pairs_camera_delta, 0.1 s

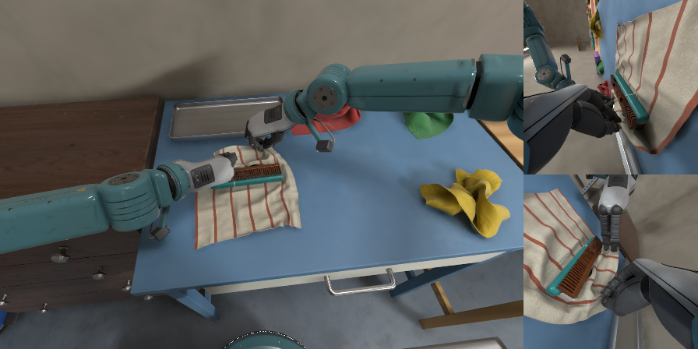R 4 -72 595, -5 34 94, -100 -6 -3, 0, tips 15 41 122, 21 54 124, 4 54 124. L -95 -26 545, -6 -29 96, -98 21 0, 0, tips 12 -41 124, 22 -49 125, 4 -54 125. Base. Head -6 54. Camera 1261, 0 -58 -81

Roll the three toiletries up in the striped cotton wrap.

R: position x=+2 y=+0 z=-3 rotation rx=+1.8 ry=+0.0 rz=+0.0 thumb thumb_x=+1 thumb_y=+8 thumb_z=-3 index index_x=-1 index_y=-5 index_z=-2 middle middle_x=+0 middle_y=-1 middle_z=-1 | L: position x=+0 y=+0 z=+0 rotation rx=-0.5 ry=+0.4 rz=-0.3 grip=+1 thumb thumb_x=+5 thumb_y=-14 thumb_z=-5 index index_x=-2 index_y=+10 index_z=-4 middle middle_x=+0 middle_y=+3 middle_z=-2 | base forward=+0 left=+0 turn_left=+0.0
